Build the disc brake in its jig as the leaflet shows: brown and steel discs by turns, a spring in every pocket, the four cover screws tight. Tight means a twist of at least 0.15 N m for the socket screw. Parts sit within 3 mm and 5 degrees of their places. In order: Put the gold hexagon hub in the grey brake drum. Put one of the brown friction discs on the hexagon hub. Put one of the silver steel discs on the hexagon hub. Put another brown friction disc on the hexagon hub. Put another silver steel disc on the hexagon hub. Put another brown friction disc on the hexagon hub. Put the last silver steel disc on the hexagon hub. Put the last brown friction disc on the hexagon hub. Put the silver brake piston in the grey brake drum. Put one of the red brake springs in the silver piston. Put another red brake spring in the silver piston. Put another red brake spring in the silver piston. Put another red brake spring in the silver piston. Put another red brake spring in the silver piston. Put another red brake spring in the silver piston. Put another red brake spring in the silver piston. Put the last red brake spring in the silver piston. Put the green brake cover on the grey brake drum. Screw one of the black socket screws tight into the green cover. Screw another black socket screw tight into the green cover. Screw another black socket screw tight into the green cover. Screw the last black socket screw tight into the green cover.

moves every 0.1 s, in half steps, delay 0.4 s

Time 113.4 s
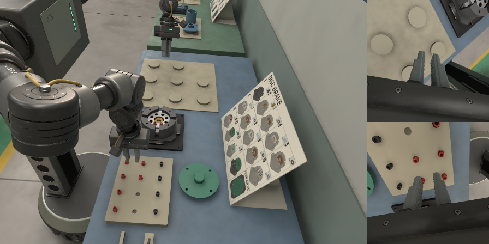C544 R470669376500600500400500505020e450575328 L492648507498590456425469441012e466575592

R473526414
R484540442
R492548471
R499538492
R500520500
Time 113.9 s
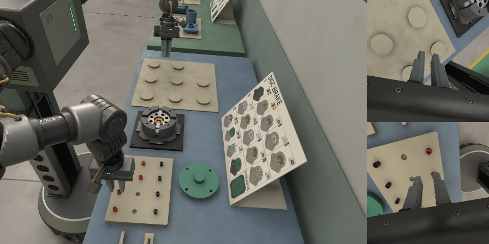C544 R463671350500600500400500505020e425577311 L492648507498590456425469441012e466575592

hold
hold
hold
hold
hold
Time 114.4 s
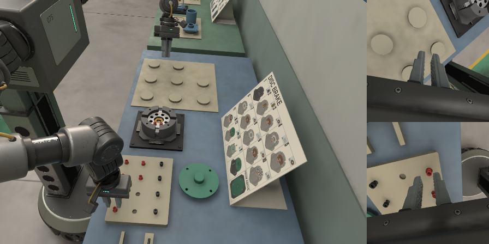C544 R461679344499600500400499505020e420583308 L492648508498590456425469441012e466576592

hold
R499514502
R498528503
R498534503
R498530503
